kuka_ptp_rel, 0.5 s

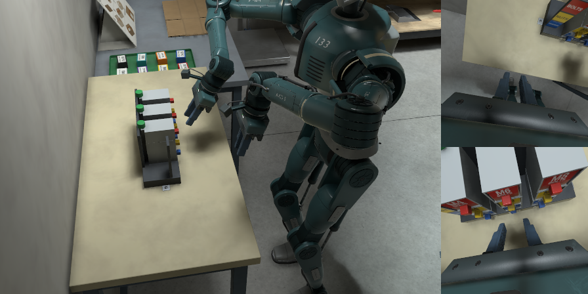R joints 86 29 -102 113 -130 78 92, 482 -71 994, 52 -1 -86, -1 -100 0, 37. L joints 125 54 -122 135 88 -71 -103, 371 198 1079, 25 0 -97, -1 -100 -1, 22. Torso joints 479. Base. Camera 584 1057 1875, -13 -73 -67, -98 18 0

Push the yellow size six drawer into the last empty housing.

R: PTP_REL {A1 4.34, A2 0.69, A3 0.22, A4 15.57, A5 -4.68, A6 10.41, A7 11.15}
R: GRIP(69.8)
L: PTP_REL {A1 0.20, A2 0.04, A3 0.13, A4 0.04, A5 0.26, A6 -0.15, A7 -0.05}
SET_torso({t1 -1.3})
